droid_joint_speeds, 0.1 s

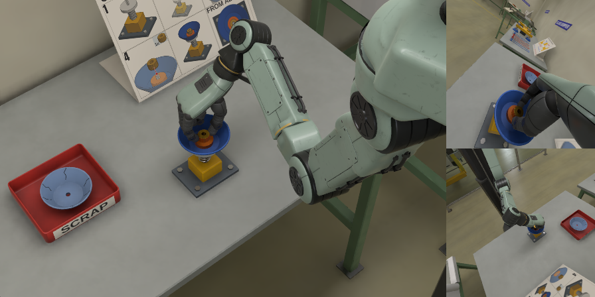R joints 32 19 86 38 -103 -82, 558 -155 146, 0 0 -100, 51 86 -1, 11, tips 19 35 148, 21 76 150, 8 53 87, -13 49 77. Torso joints 828. Base. Camera -127 683 1442, 37 -50 -78, -81 -59 -1

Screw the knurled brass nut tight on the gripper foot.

[-0.05, -0.47, 0.65, -0.40, 0.77, 1.45, 1.00, 0.000, 0.000, 0.000, 0.000, 0.000, 0.000, 0.001, 0.002, -0.023, 0.000, 0.001, -0.019, 0.000, 0.000, 0.000, 0.00]
